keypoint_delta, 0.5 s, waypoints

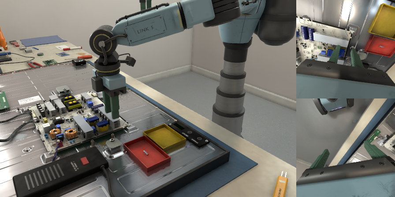R -11 141 1170, 0 100 0, -20 0 -98, 110. L -115 342 640, -1 100 1, 56 1 -83, 34. Camera 1245, -1 43 90, 100 3 0

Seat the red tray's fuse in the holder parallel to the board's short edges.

R500500500 L575512413500499501501499501
